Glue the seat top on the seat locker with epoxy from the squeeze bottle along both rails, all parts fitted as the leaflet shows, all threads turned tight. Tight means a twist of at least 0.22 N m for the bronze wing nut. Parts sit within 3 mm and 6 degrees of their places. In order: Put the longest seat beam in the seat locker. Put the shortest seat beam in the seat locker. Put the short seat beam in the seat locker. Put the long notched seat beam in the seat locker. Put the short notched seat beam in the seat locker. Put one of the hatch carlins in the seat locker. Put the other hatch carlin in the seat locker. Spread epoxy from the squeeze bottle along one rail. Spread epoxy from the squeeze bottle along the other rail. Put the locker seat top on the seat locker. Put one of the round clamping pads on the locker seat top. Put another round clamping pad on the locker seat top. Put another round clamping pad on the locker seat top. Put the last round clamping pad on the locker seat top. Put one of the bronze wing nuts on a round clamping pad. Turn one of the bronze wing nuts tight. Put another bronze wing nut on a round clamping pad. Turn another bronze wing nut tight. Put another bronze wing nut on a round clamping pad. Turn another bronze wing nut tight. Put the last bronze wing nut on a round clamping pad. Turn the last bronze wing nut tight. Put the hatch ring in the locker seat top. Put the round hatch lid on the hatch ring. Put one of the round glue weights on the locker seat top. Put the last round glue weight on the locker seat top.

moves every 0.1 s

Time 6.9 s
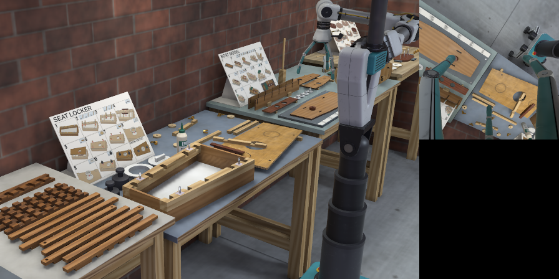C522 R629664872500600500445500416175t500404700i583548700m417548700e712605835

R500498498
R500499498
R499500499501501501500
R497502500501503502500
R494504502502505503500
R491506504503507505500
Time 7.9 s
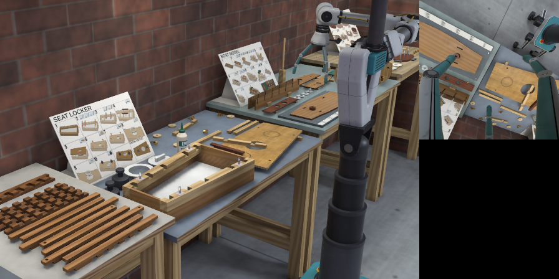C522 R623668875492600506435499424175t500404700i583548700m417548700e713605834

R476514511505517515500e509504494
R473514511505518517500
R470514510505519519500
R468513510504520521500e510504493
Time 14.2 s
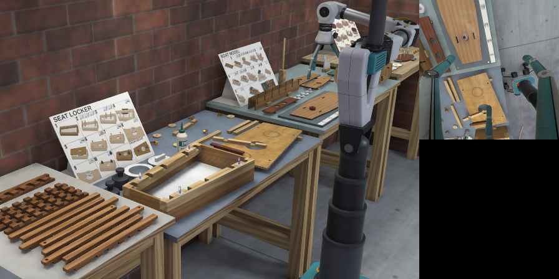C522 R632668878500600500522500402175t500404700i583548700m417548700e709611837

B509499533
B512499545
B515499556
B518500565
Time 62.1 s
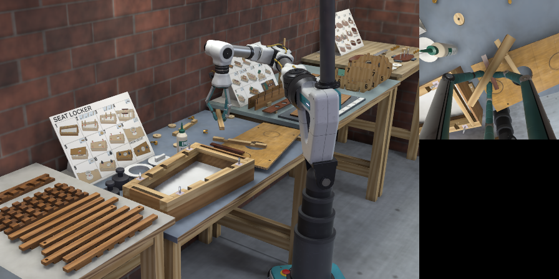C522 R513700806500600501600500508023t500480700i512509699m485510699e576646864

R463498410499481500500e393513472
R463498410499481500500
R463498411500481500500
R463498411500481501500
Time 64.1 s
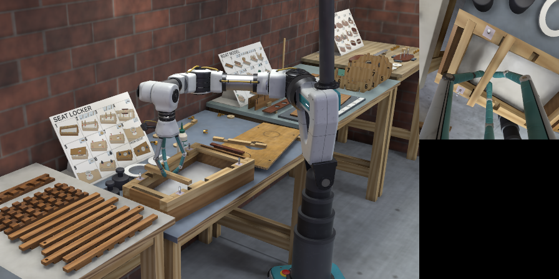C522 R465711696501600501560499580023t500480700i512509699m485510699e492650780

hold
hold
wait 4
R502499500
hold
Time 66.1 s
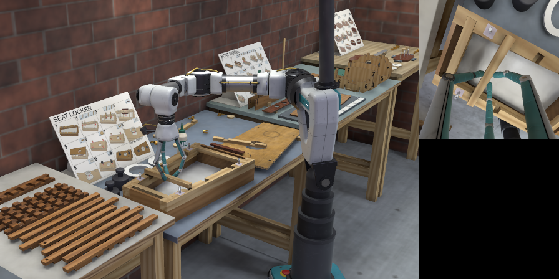C522 R465715696502600499560499580023t500480700i512509699m485510699e492652780

R501507499
R501506500
R501506500
R501506499
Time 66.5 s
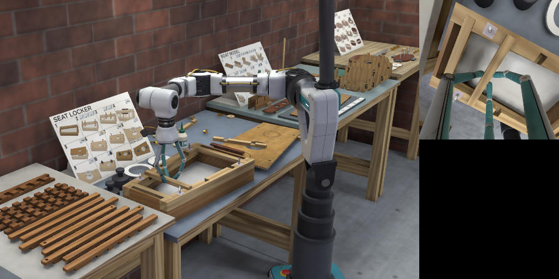C522 R465717696502600499560499580023t500480700i512509699m485510699e492653780

R502507499
R502507499
R502507499t500505499m501497499
hold
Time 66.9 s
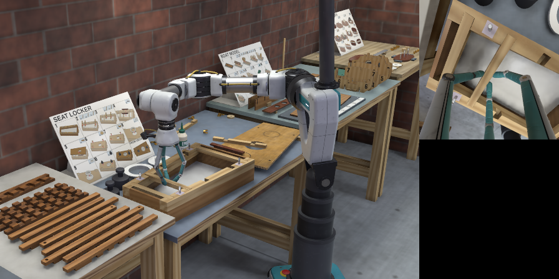C522 R465719696502600499560499580023t500480700i512509699m485510699e492654781

R501502499
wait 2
Rt500504499i498496499m500498499
Rt500501500i500499500m500499500
Rt500499500i501500500m499500500
Rt500498500i502501500m499501500
Rt500498500i502501500m498501500
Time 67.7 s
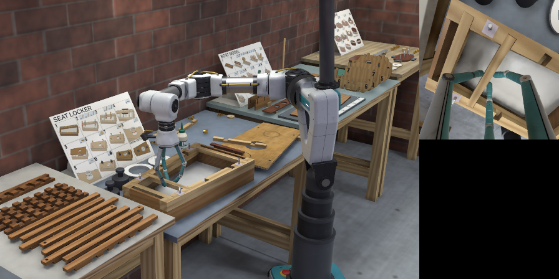C522 R465720696502600499560499580026t500478700i513510699m484510699e492655781

Rt500498500i503501500m497501500
Rt500495500i507503500m494503500
Rt500497499i507503500m496502500
Ri506502500m497501500
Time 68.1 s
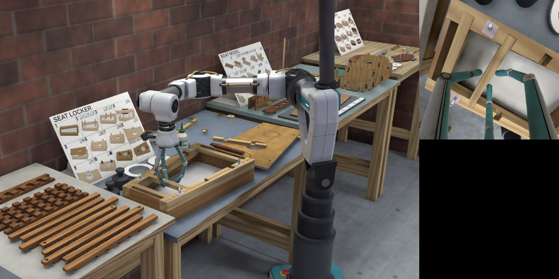C522 R465720696502600499560499580037t500474699i520513699m479513699e492655781

Rm499500501
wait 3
R501498499
R501496499
R501489499
R503480502m499500500
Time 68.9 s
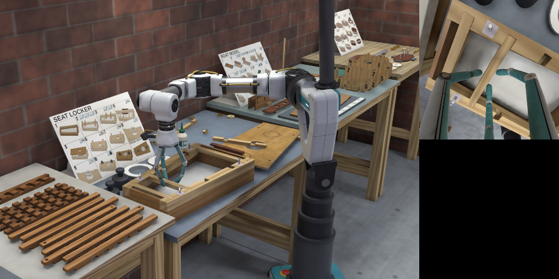C522 R465719696502600499560499580039t500474699i522513699m478513700e492654780

R509469514500499500500
R518464529500498500500t500499500i501500500m498501500
R529470550500497500500m499501500
R539480567500496500500t500498500i502501500m499501499
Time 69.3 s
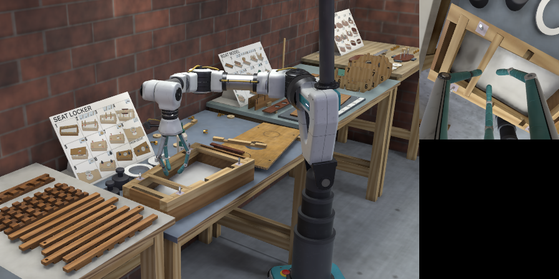C522 R469710703501600499559500581041t500473699i523513699m476514700e493650788

R545491578501495499500
R547496582501495499500t500498500i502501500m498501500
R549498583501495499500
R549499582501495499500t500498500i501501500
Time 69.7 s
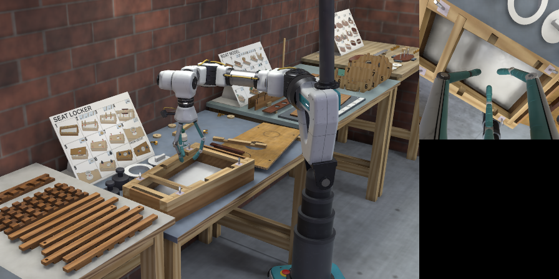C522 R482708727501600499555500584045t500471699i525514699m475514699e502651813

R549499583501495500500
R548499583501495499500i502501500m498501500e566498580
R545499585501495499500t500499500
R541499586501495499500t500498500m498501500
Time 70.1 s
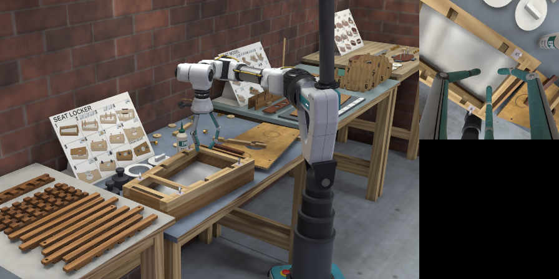C522 R496708753501600499550500587049t500469699i527515699m473515699e521651837

R536499588501495499500t500499500
R532499589501495500500
R530499590501495500500
R531498590501495500500t500499500i501501500
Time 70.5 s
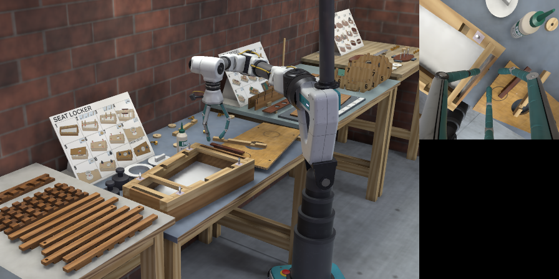C522 R506708781500600499545500589051t500468699i527516699m472516699e550650857

R536499588501495500500
R542499585501495500500e617491518
R549501580501495500500
R556506572501495500500
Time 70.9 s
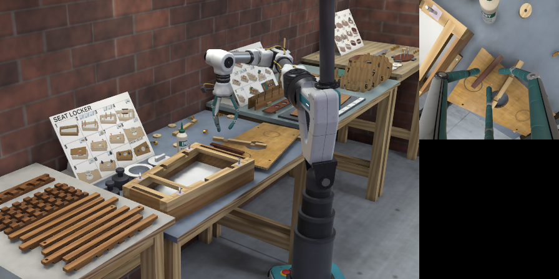C522 R517708808500600500541500591052t500467699i528516699m472516699e585647864

R559518556501495500500
R556529538501496500500e591497483
R540533520
R523529508
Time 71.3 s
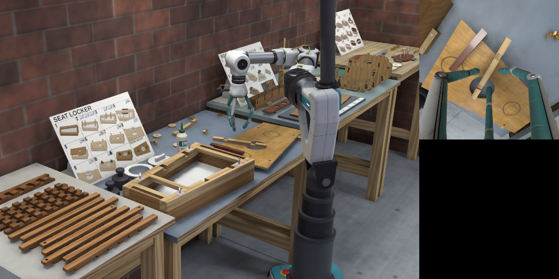C522 R534715823500600500536500593052t500467699i528516699m472516699e614645861

R510519503
R504510500
hold
hold
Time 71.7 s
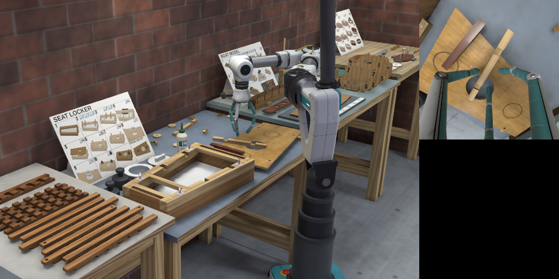C522 R536721824500600500536500593052t500467699i528516699m472516699e617645860

hold
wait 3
R499498499
hold
hold
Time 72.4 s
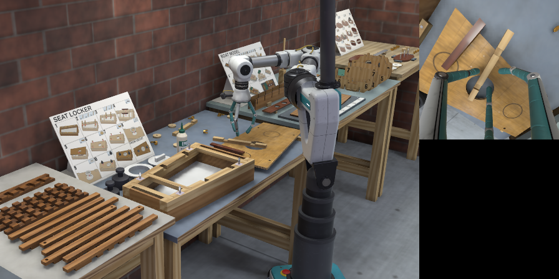C522 R536721824500600500536500593052t500467699i528516699m472516699e617645860

hold
hold
R501504498500499500500i499499500m501499500
R501509498t500505499i493496498m507496498
R502516498t500502500i499499500m501500500
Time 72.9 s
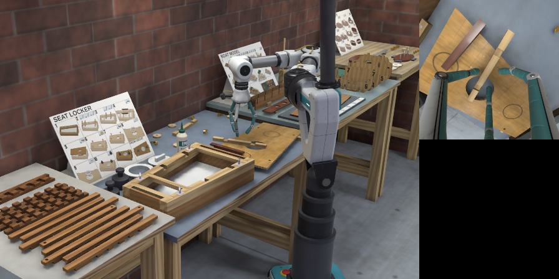C522 R536722824500600500536500593048t500469699i526515699m475514699e617645860

R501520498t500504499i495497499m505497499
R501521498t500499501i502501501m497502501
R501519498
R501516499m497502501
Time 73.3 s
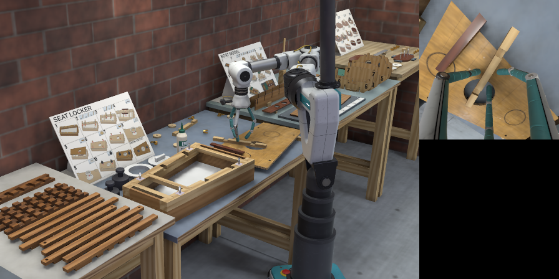C522 R536728824501600500535500594046t500470699i525514699m475515699e616644860

R501513499e501503500
R501508499499500501500
hold
hold
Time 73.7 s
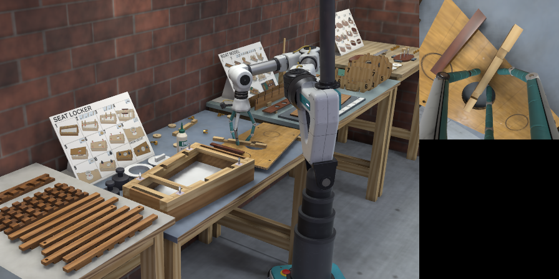C522 R536732824500600500535500594048t500469700i526515699m474515700e616645860

hold
hold
Rt500505500i496498500m504497500
hold
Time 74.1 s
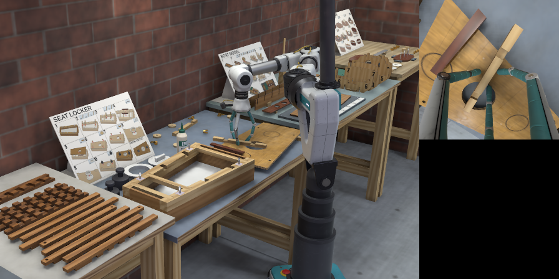C522 R536732824500600499535501594042t500473700i524514699m476514700e616645860

Rt500505500i496498500m505497500
Rt500505500i496498500m505498500
Rt500505500i496498500m505498500
Rt500505500i496498500m504497500
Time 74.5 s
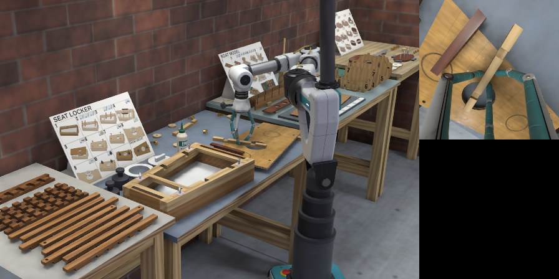C522 R536732824500600499535501594030t500479700i519511699m482511700e616645860

Rt500505500i496497500m504497500
Rt500501500i496497500m500499500
Ri496497500
Ri495497500
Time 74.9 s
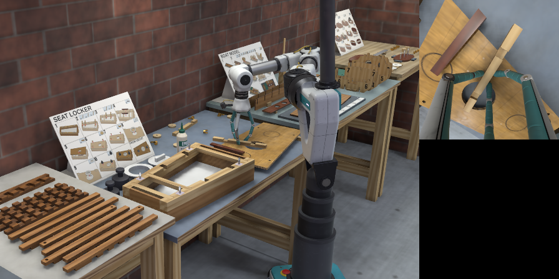C522 R536732824500600499535501594027t500479700i515510700m482510700e616645860

Ri495496500
Rt500502499i499498499m501499499
Rt500507498i496496498m506496498
hold
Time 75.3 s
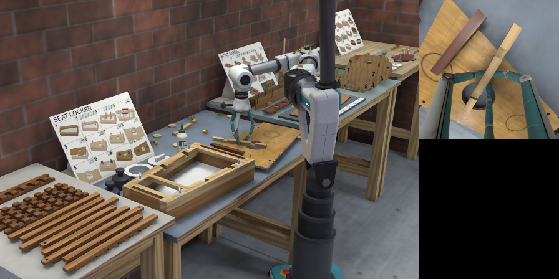C522 R536732824500600499535501594023t500480700i513509700m485509699e616645860

hold
Rt500505499i496496498
hold
hold
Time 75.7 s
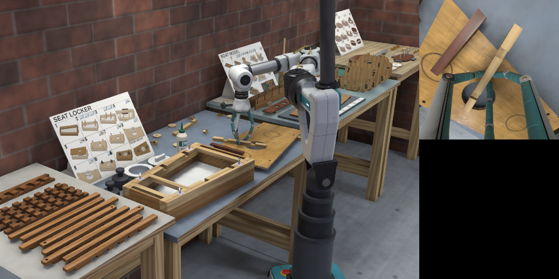C522 R536732824500600499535501594022t500480700i512509699m486509699e616645860

R500491499
R499480498
R495464496
R488450492500502500500i498495499m502497499e486502504
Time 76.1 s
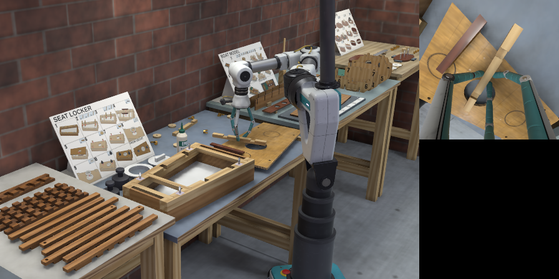C522 R535725823500600499535501594022t500480700i512509699m486509699e616645860

R477438486500503500500e468505509
R467430479500505500500
R460429471500506499500i497496498
R456432462500506499500
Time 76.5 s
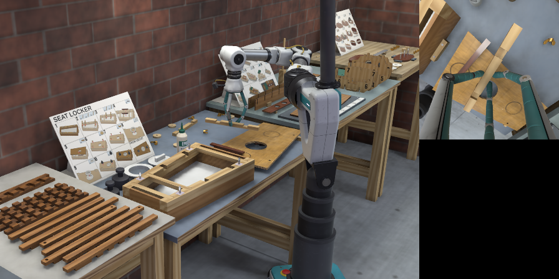C522 R525705817500600499540501592021t500480700i511509699m486509699e603646863

R455446449500507500500
R456461436500507500500
R461477425500507500500
R466488417500506500500
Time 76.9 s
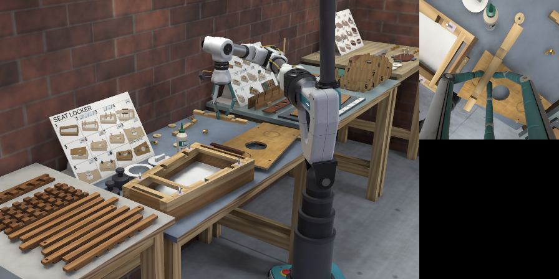C522 R512693799500600499547501588021t500480700i511509698m486509699e572646863

R473495412500506500500e399503469
R480497410500506501500
R486498408500506501500
R491501409500506500500
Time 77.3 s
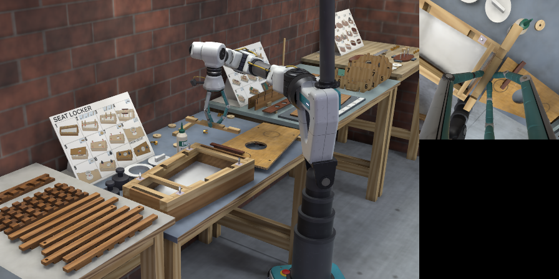C522 R505693772500600500552500585021t500480700i511509698m486509699e539647852

R491513413499507500500e426503445
R491526421499507500500
R491539440
R493545459499504501500
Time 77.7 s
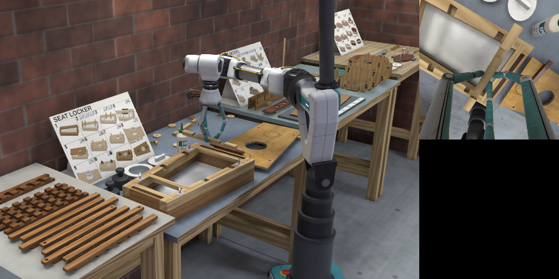C522 R502701748500600500557500582021t500480700i511509698m486509699e517649834

R496542478
R498533490
R500521496
hold
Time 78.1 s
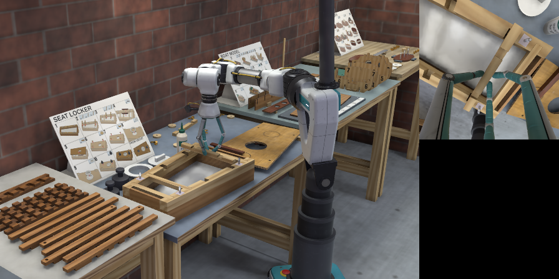C522 R501711745500600499559501581021t500480700i511509698m486509699e515654831

hold
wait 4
R502499499
hold
hold
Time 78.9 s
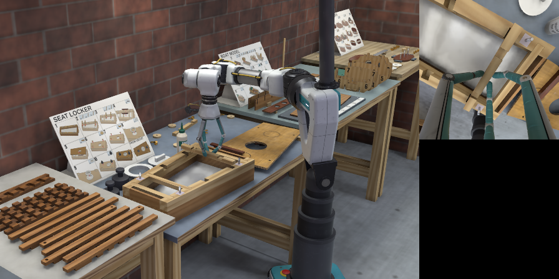C522 R501712745499600499559501581021t500480700i511509698m486509699e515655831

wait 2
R502501500499500500500
R501503500498500499500
R501505500497500499500
R501506500
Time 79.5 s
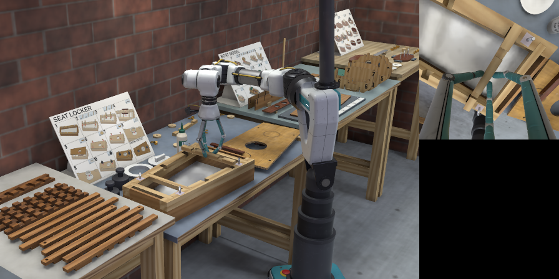C522 R501713745500600497559502581021t500480700i511509698m486509699e516655832

R501507499
R501507499
R501507499
R501507499
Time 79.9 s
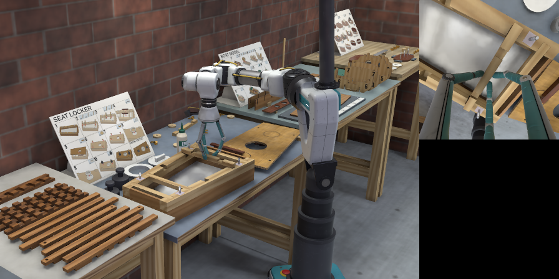C522 R501716745501600496559503581021t500480700i511509698m486509699e517657833

R502507499
R502507499
R502507499
R501507499
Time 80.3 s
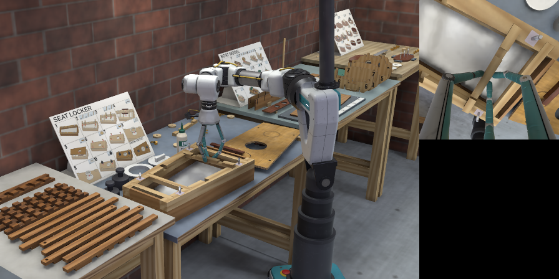C522 R501718745501600496559503581021t500479700i511509698m487509698e517658833

R501507499
R501506499
hold
hold
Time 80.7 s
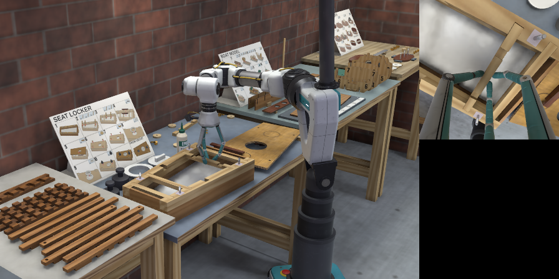C522 R501720745500600496559503581021t500480700i511509698m487509698e517659833

hold
Rt500505499i498497500m501498500
Rt500502500i499499500m500499500
Rt500499500i501500500m499500500
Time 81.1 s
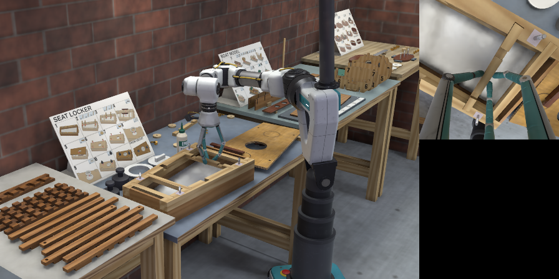C522 R501720745500600496559503581023t500478700i511509698m486509699e517659833

Rt500499500i501500500m499500500
Rt500498500i502501500m498501500
Rt500498500i503501500m497501500
Rt500495500i506503500m495503500
Rt500497499i508503500m494503500
Ri507502501
